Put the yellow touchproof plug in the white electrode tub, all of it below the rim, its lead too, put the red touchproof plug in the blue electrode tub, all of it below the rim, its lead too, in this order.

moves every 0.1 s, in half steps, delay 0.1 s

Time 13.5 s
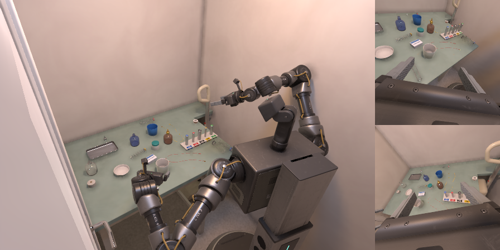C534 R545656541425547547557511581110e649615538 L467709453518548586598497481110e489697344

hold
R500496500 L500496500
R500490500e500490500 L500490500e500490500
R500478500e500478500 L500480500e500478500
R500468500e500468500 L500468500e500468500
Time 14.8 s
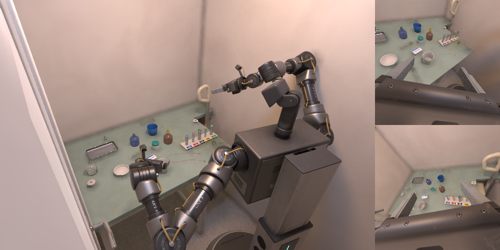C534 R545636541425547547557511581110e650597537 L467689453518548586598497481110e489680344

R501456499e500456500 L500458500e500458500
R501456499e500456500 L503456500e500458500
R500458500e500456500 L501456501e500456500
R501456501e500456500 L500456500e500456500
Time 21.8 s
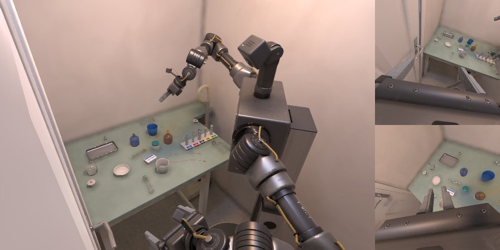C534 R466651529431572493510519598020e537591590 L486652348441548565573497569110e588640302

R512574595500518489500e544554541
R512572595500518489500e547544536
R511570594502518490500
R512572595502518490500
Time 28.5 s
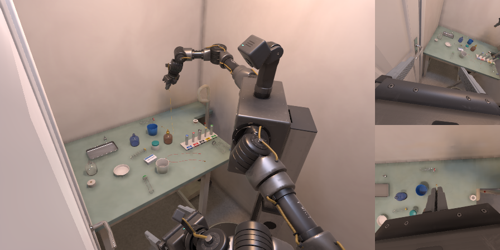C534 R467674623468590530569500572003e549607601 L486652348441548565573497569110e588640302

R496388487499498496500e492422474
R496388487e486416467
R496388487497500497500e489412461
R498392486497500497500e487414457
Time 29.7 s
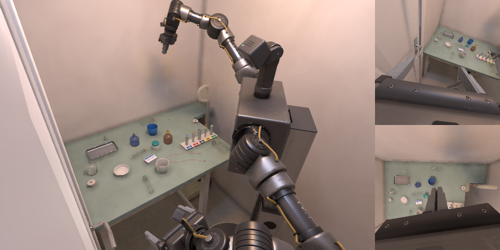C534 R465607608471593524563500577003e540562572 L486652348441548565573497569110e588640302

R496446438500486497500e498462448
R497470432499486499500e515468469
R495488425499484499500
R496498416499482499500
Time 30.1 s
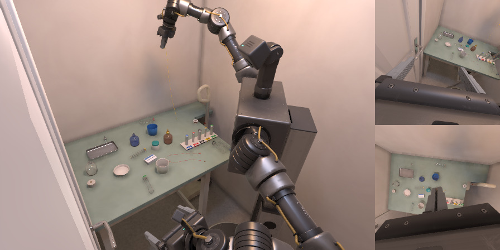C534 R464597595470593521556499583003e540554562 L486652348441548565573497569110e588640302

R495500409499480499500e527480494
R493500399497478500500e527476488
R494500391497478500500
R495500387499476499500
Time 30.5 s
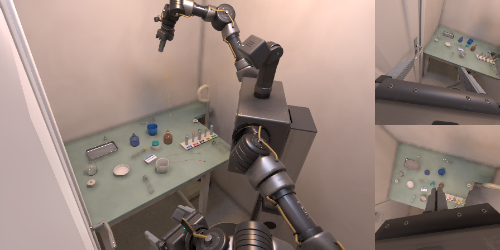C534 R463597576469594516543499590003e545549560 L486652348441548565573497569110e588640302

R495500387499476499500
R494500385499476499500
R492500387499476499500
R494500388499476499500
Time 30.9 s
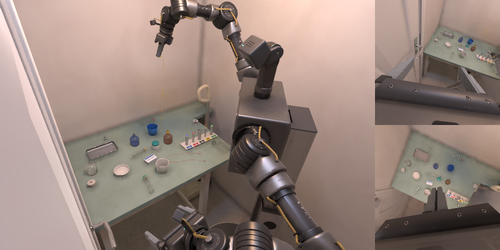C534 R462597553467594511528499596003e546546556 L486652348441548565573497569110e588640302

R494500391499476499500
R495500398499478499500
R496500405497480500500e490490466
R496504414497482500500
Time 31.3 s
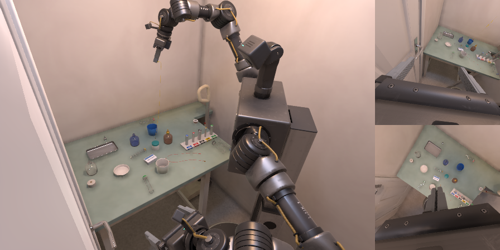C534 R461597531467594505512499599003e543545549 L486652348441548565573497569110e588640302

R497510421499482499500
R498520431499484499500
R498528439500486500500
R498536448500488500500
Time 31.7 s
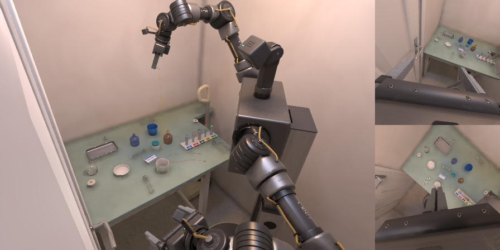C534 R461600515467595501501500600003e540544544 L486652347441548565573497569110e588640302

R497542456500490500500
R498542463499492499500
R498534472497494500500
R499526482
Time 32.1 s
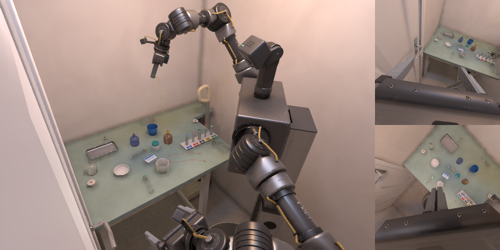C534 R460608506468595499494499600003e536546543 L486652348441548565573497569110e588640302

R500514489500498500500
R502508496500498500500
R501502499
hold
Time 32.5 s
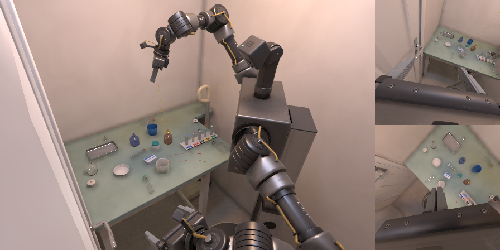C534 R460611504468595498492500600003e534548543 L486652348441548565573497569110e588640302

hold
hold
hold
hold
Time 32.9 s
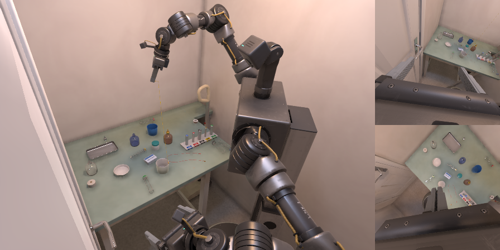C534 R460611504468595498492500600003e534548544 L486652348441548565573497569110e588640302

hold
hold
hold
hold
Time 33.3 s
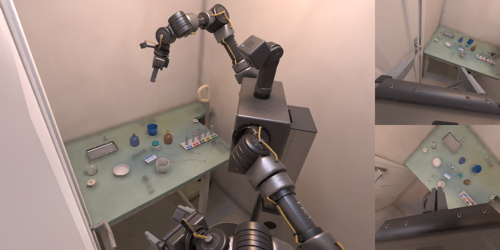C534 R460611504468595498492500600003e534548544 L486652348441548565573497569110e588640302

hold
hold
hold
hold
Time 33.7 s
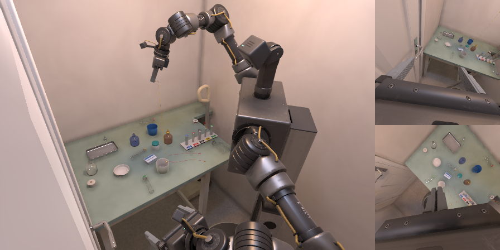C534 R460611504468595498492500600003e534548544 L486652348441548565573497569110e588640302

hold
hold
hold
hold
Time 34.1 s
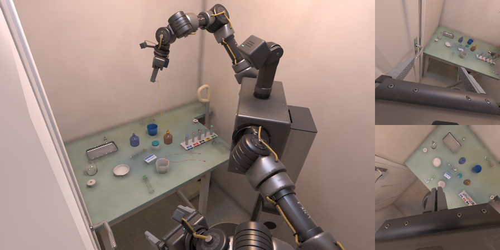C534 R460611504468595498492500600003e534548544 L486652348441548565573497569110e588640302

hold
hold
hold
hold
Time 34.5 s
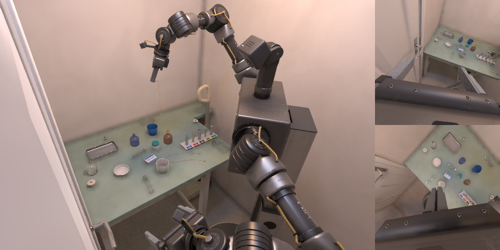C534 R460611504468595498492500600003e534548544 L486652348441548565573497569110e588640302

hold
hold
hold
hold
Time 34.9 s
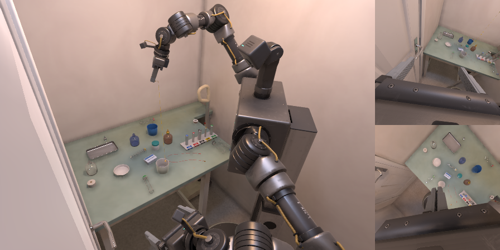C534 R460611504468595498492500600003e534548544 L486652348441548565573497569110e588640302

hold
hold
hold
hold
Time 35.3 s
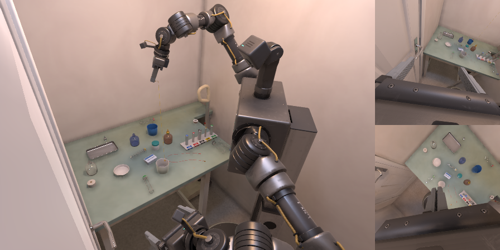C534 R460611504468595498492500600003e534548544 L486652348441548565573497569110e588640302

hold
hold
hold
hold
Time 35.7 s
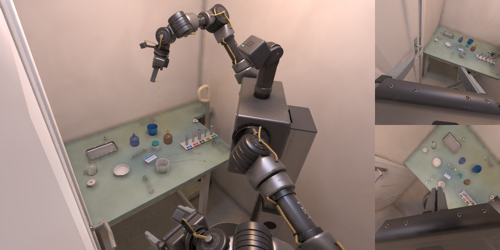C534 R460611504468595498492500600003e534548544 L486652348441548565573497569110e588640302

hold
hold
hold
hold
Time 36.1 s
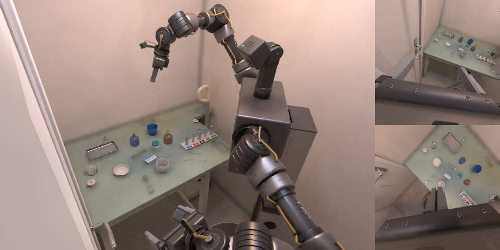C534 R460611504468595498492500600003e534548544 L486652348441548565573497569110e588640302

hold
hold
hold
hold
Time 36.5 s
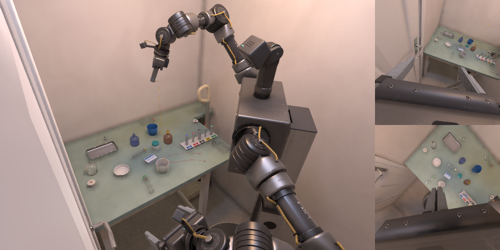C534 R460611504468595498492500600003e534548544 L486652348441548565573497569110e588640302

hold
hold
hold
hold
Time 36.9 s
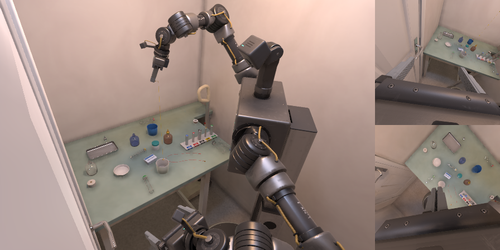C534 R460611504468595498492500600003e534548544 L486652348441548565573497569110e588640302

hold
hold
hold
hold
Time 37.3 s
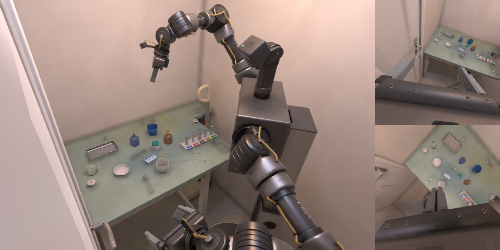C534 R460611504468595498492500600003e534548544 L486652348441548565573497569110e588640302

R500510500
R499522499
R497540497
R497552494
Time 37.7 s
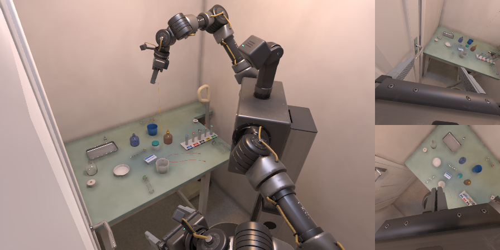C534 R460614504468595498492500600003e533549544 L486652348441548565573497569110e588640302

R491558484
R490556471
R504554458e474514484
R526550454
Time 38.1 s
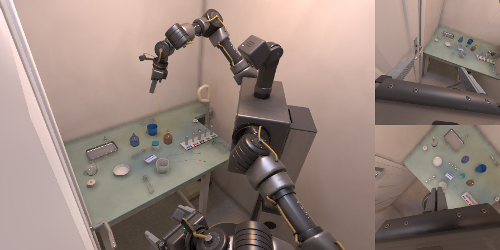C534 R459626500468595498492500600003e527553545 L486652348441548565573497569110e588640302

R549546479
R560546515
R549548555
R521548579
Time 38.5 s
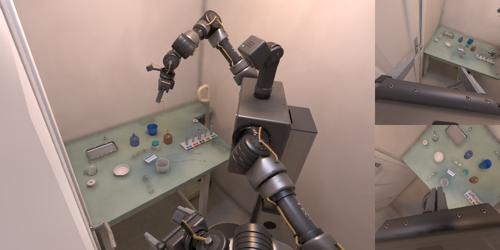C534 R468636498467594498492499600003e526555547 L486652347441548565573497569110e588640302

R485548580
R455548564
R431548532e466536502
R422548502e451534474
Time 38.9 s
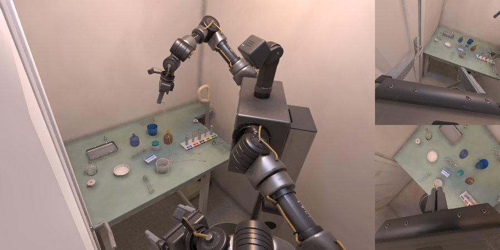C534 R464646513468595497492500600003e526563559 L486652348441548565573497569110e588640302

R430548469
R450546443
R480546426
R510546422
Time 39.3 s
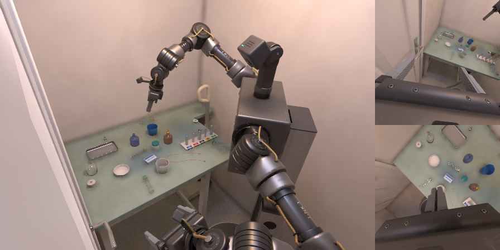C534 R451655505468595498492500600003e515570551 L486652348441548565573497569110e588640302

R543546435
R567546457
R578546493e502506514
R574548527
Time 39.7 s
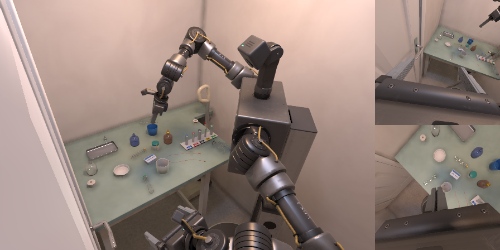C534 R460665494467595498492499600003e510573544 L486652347441548565573497569110e588640302

R555548556
R529550572
R493548575
R464548567
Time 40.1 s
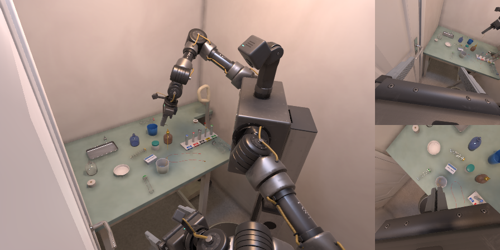C534 R470675505468595498492500600003e512578554 L486652348441548565573497569110e588640302

R439548540e485544516
R427548513e472542488
R430548478
R444548449
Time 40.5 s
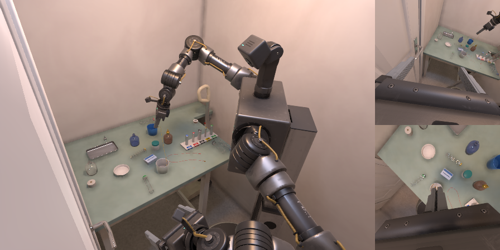C534 R457685512468595498492500600003e509587559 L486652348441548565573497569110e588640302

R473546430
R503546424
R535546435
R558546451
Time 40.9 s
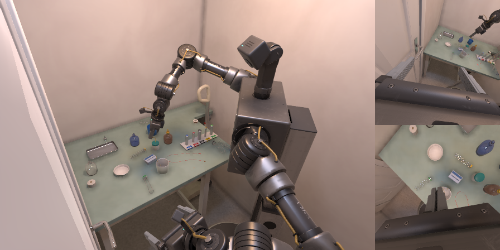C534 R453695499468595498492499600003e501595547 L486652347441548565573497569110e588640302

R573546484e493520498
R572546515e501522518
R556548546e510528546
R535550566e518536563
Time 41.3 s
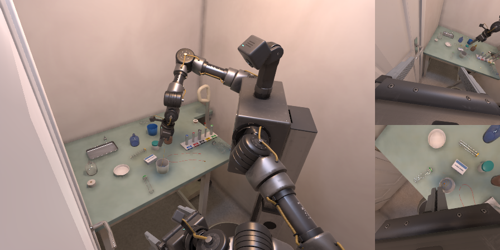C534 R467704497467595498492499600003e499600545 L486652347441548565573497569110e588640302

R502548572e523546572
R472548567e522560564
R446548545e510556534
R434548520e494550500
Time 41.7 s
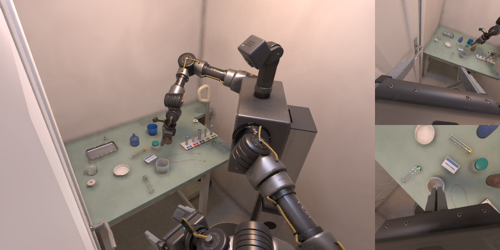C534 R466714511468595498492500600003e502610558 L486652348441548565573497569110e588640302

R433548486
R442546458
R467546438
R497546432
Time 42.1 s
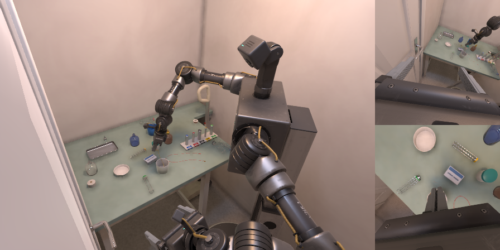C534 R453724507468595498492500600003e500620554 L486652348441548565573497569110e588640302

R530546444
R549546468
R554548496
R545546518
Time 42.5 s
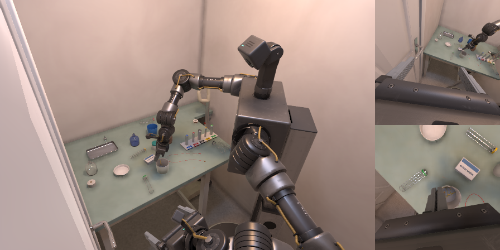C534 R459734498468595498492499600003e496628546 L486652347441548565573497569110e588640302

R527548529
R508548529e520550530
R498548521
R497546511
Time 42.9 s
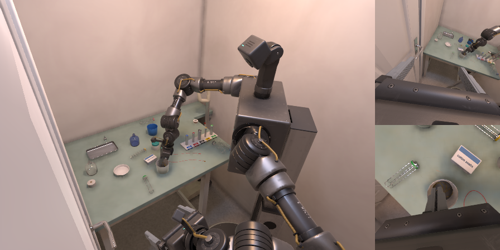C534 R464744503468595498492500600003e499637550 L486652348441548565573497569110e588640302

R500544503
R504542499
R504532499
R503522500e508524503
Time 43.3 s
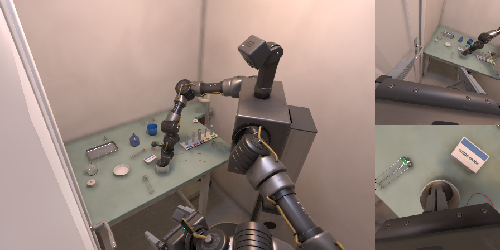C534 R464752504468595498492500600003e501645550 L486652348441548565573497569110e588640302

hold
hold
hold
hold
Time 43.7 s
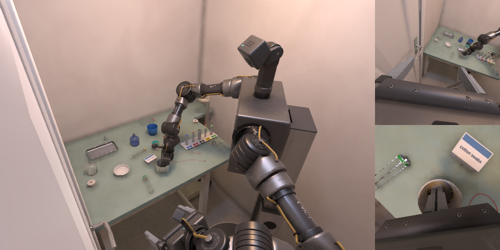C534 R464754504468595498492500600003e502648551 L486652348441548565573497569110e588640302

R500500500
hold
hold
R501500501500502500517
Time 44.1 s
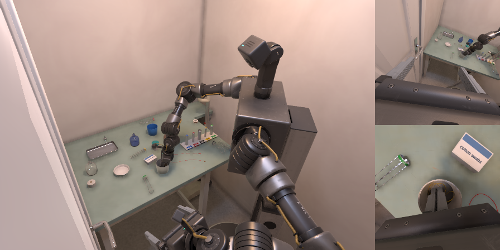C534 R464754504468595498492500600003e502648551 L486652348441548565573497569110e588640302

hold
R500500500500500500500
hold
hold
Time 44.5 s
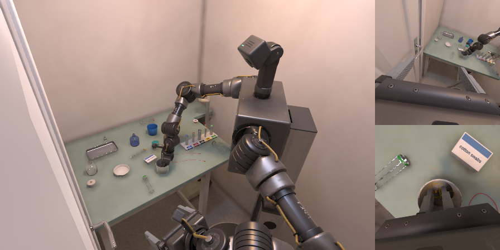C534 R464754504468595498492500600020e502648551 L486652348441548565573497569110e588640302

hold
R503492500
R506478500
R508454500
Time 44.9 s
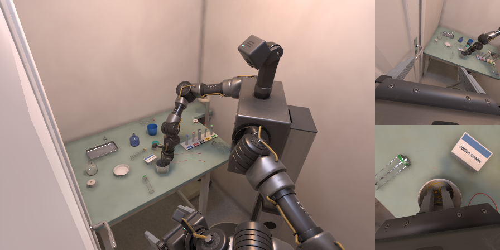C534 R464753504468595498492500600020e502648551 L486652348441548565573497569110e588640302

R514432500
R521412502500502500500
R527402505500504500500
R538402511499508499500e501424524
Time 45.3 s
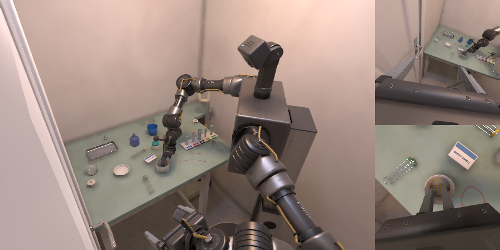C534 R468739504467594498493500600020e502639555 L486652348441548565573497569110e588640302

R554412523499516496500
R571436535499520496500
R585464547500522497500
R593492555500522497500
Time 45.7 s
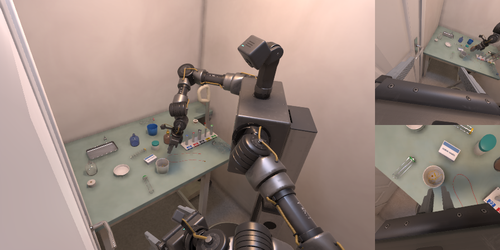C534 R480723509468595501504501600020e503626560 L486652347441548565573497569110e588640302

R593512558500524497500
R593522558500524497500e521518535
R591524557500522497500e524520529
R594524557500522497500
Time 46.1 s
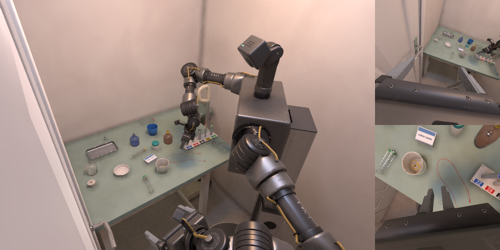C534 R498725521470595506520501598020e508626568 L486652348441548565573497569110e588640302

R591524557500522497500
R591528557500522497500
R589534557501522499500
R582546549500520500500
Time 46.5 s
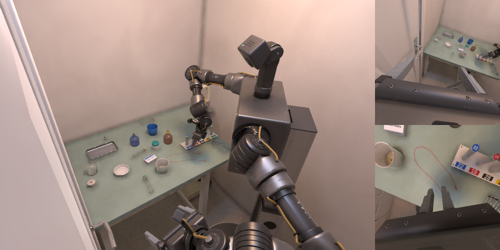C534 R517730533473596510535500594020e514633576 L486652348441548565573497569110e588640302

R571556543500516500500e586576557
R554554534501512499500e596576561
R533544524e593562550
R518528513e571540535
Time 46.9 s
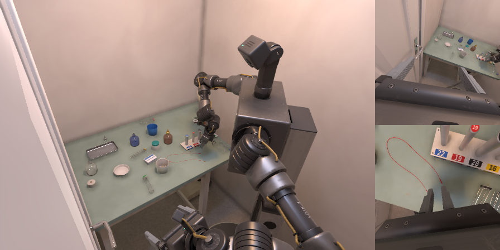C534 R530741541475596513545500589020e529647587 L486652348441548565573497569110e588640302

hold
hold
hold
hold
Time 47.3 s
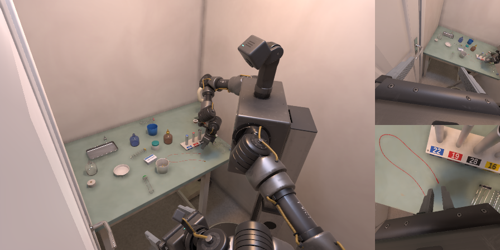C534 R531743542474596513545500589020e538652591 L486652348441548565573497569110e588640302

R493514504
R484530509
R477546513
R473552515501498501500
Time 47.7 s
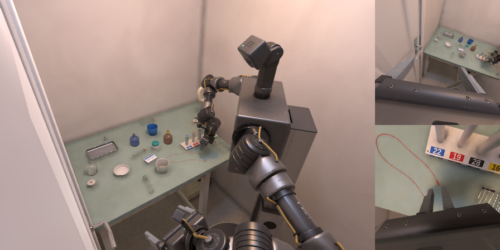C534 R529748543475596513545500589020e542653592 L486652348441548565573497569110e588640302

R477548513
R486536508
R490524504499500501500
R494518503
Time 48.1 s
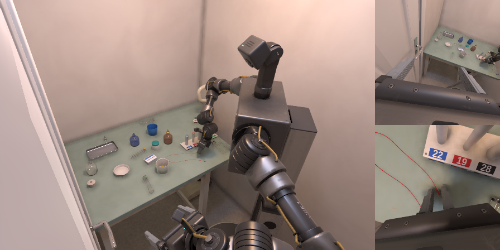C534 R525757545474596513544499590020e549658594 L486652348441548565573497569110e588640302

hold
R500504500
hold
hold
hold
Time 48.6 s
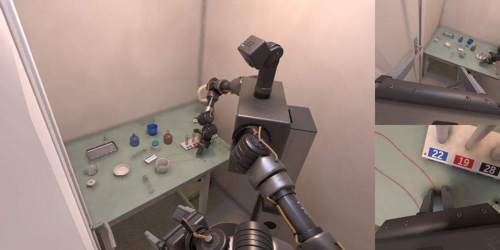C534 R524758545474596513544500590020e550659594 L486652348441548565573497569110e588640302

R500500500500500500480
hold
hold
hold
hold
